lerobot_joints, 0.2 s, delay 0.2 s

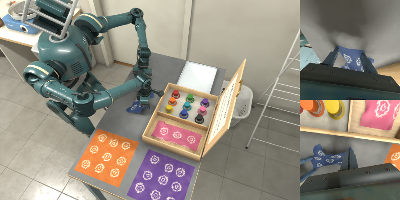R joints 99 15 -106 81 -79 77 -137, 502 -37 82, 1 1 -100, 34 -94 0, 2. L joints 73 60 -92 119 -90 53 -32, 382 138 16, 3 -50 -87, 100 7 0, 67. Torso joints 352. Base. Camera 845 -687 1091, -27 55 -79, 92 39 -5
{"right_j1.pos": 98.8, "right_j2.pos": 15.3, "right_j3.pos": -106.1, "right_j4.pos": 80.9, "right_j5.pos": -79.4, "right_j6.pos": 77.5, "right_j7.pos": -136.7, "right_grip.pos": 2, "left_j1.pos": 73.2, "left_j2.pos": 60.1, "left_j3.pos": -92.3, "left_j4.pos": 118.9, "left_j5.pos": -89.9, "left_j6.pos": 53.2, "left_j7.pos": -32.2, "left_grip.pos": 61, "t1.pos": 352.0, "forward.pos": 0.0, "left.pos": 0.0, "turn_left.pos": 0.0}

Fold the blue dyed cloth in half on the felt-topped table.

{"right_j1.pos": 99.0, "right_j2.pos": 15.1, "right_j3.pos": -105.9, "right_j4.pos": 80.2, "right_j5.pos": -79.2, "right_j6.pos": 78.0, "right_j7.pos": -137.2, "right_grip.pos": 0, "left_j1.pos": 72.9, "left_j2.pos": 59.9, "left_j3.pos": -92.9, "left_j4.pos": 118.1, "left_j5.pos": -90.3, "left_j6.pos": 53.7, "left_j7.pos": -32.0, "left_grip.pos": 61, "t1.pos": 351.5, "forward.pos": 0.0, "left.pos": 0.0, "turn_left.pos": 0.0}
